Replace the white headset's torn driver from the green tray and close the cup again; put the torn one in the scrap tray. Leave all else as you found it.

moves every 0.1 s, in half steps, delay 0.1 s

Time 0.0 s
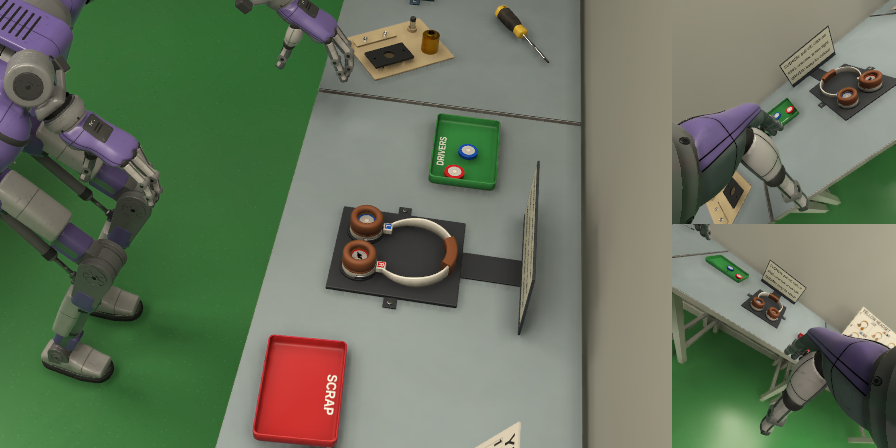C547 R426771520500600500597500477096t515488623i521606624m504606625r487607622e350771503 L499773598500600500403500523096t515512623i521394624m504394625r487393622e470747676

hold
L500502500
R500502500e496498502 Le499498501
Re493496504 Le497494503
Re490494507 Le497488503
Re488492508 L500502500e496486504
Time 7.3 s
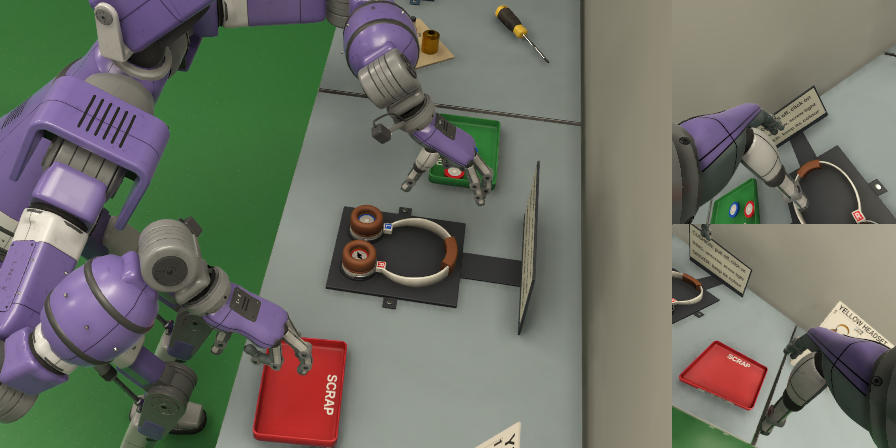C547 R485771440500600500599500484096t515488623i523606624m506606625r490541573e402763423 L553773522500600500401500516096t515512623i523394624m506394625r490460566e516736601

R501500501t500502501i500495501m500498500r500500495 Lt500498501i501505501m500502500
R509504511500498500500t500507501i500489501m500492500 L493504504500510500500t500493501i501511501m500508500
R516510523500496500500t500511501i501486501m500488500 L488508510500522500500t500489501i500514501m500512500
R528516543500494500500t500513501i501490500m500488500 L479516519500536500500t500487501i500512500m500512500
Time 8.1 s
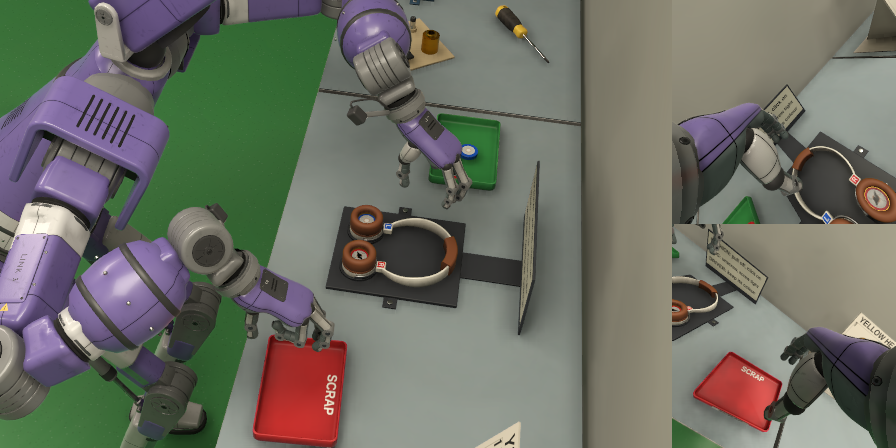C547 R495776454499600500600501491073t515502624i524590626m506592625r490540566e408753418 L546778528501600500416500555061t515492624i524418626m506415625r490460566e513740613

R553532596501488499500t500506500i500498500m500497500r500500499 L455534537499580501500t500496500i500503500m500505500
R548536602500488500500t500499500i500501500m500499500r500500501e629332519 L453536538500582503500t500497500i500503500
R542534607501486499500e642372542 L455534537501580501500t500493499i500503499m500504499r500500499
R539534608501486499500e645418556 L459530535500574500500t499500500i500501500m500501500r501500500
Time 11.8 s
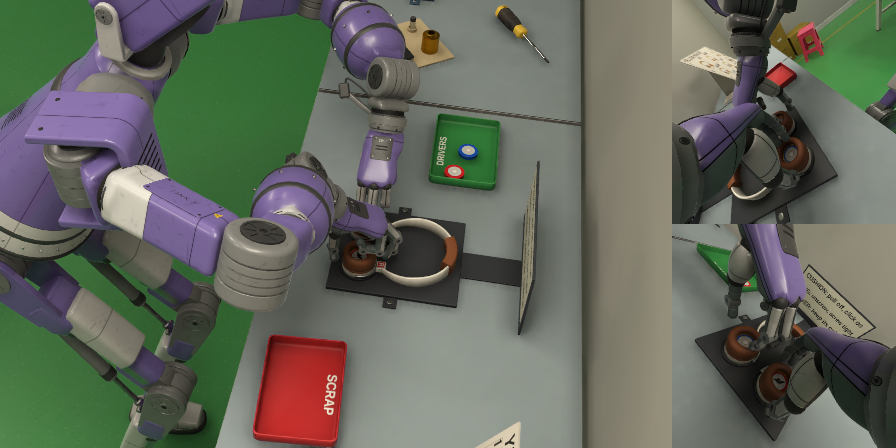C547 R521808520500600500598500518070t515504625i524589626m506589625r490540567e485731446 L525803544500600500516500599048t515484624i524422626m506422625r490460567e500754633

R500498500 L500500500
Li500499500
hold
hold
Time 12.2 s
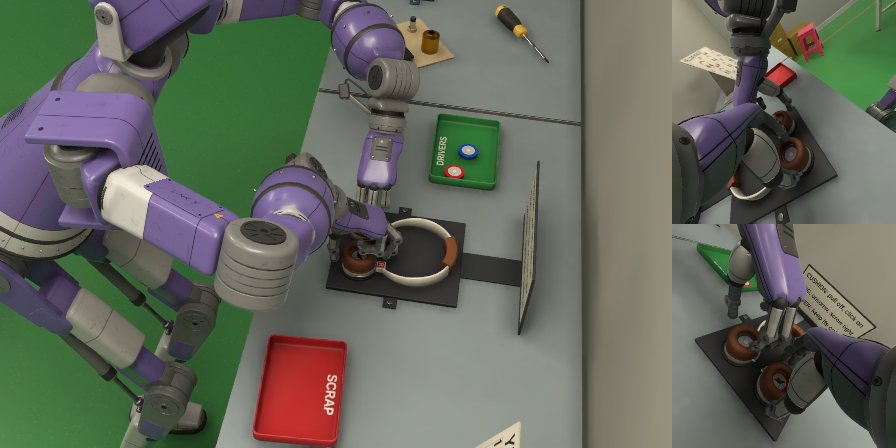C547 R521808520500600500598500518070t515504625i524589626m506589625r490540567e485731446 L525804544500600500516500599048t515484624i524422625m506422625r490460567e500754633

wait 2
R500504500500498500500t500502500i500498500m500497500 L500504500
R500508500t500508500i500492500m500492500 L500506500
Rt500511500i500489500m500488500 L500508500m501499500
Rt500511500i500489500m500488500 L501512501
Rt500510500i500488500m500489500 L500514503
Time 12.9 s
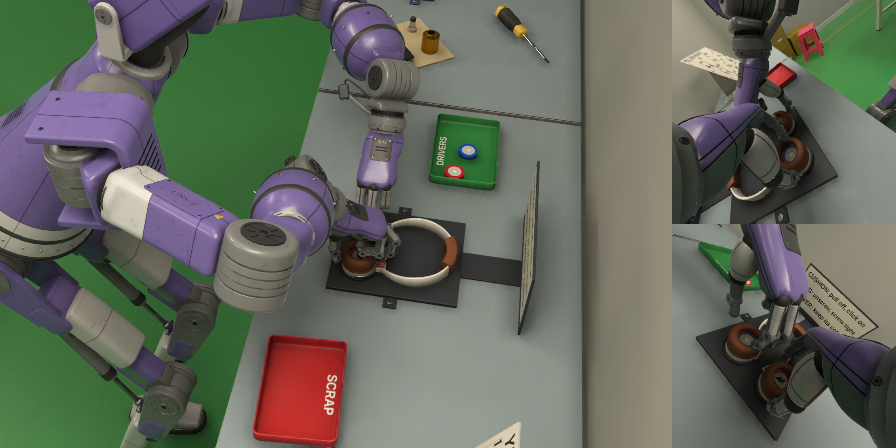C547 R521809520500600500598500519053t515512625i524580626m506580625r490540567e485732446 L525804543500600500516500599047t515484624i524422625m506422625r490460567e500755633

R500500500500498500500t500507499i499497499m500497499r500500499 L500518503
Rt502525495i498490498m500489496r500500497 L500520503m500498501
Rt503542487i498481496m500481493 L500522503
Rt504544485i498478495m500478492r500500497 L500526503
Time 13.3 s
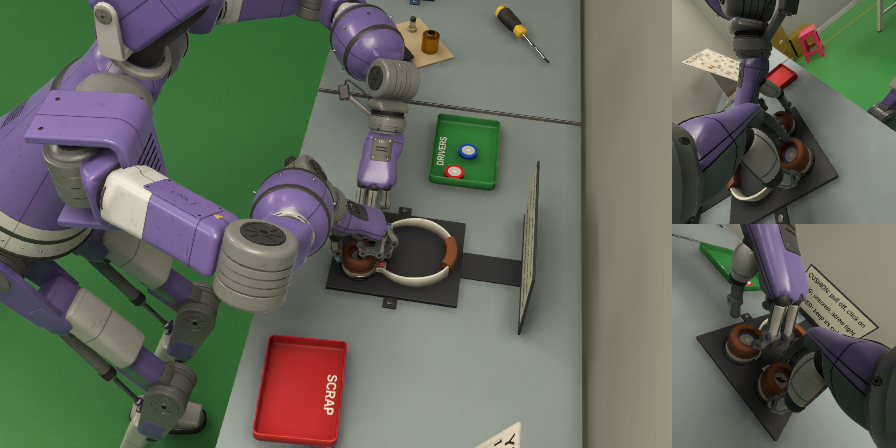C547 R521809520500600500598500520049t516514624i523579625m506579625r490540565e485732446 L525804543500600498516502599047t515484624i524423625m507423624r490460567e500755633

Rt504546484i498474494m500475492r500500497 L500528503i499498501
R503500500500498500500r500500497 Lm500496502
Rr500500497
R501496501500500500500r500500497 Li499496501m500495502
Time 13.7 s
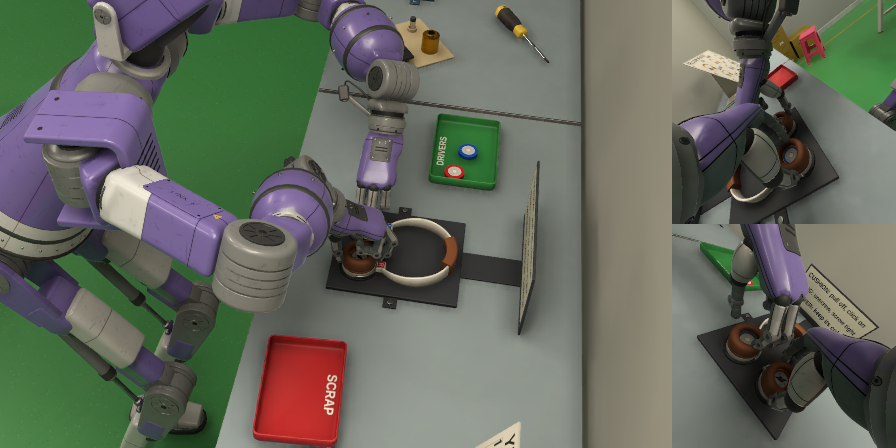C547 R521809520500600500598500520048t516515625i524578625m507578625r490540561e485732445 L525804543500600497516503599046t515484624i524424625m506424624r490460567e499755634

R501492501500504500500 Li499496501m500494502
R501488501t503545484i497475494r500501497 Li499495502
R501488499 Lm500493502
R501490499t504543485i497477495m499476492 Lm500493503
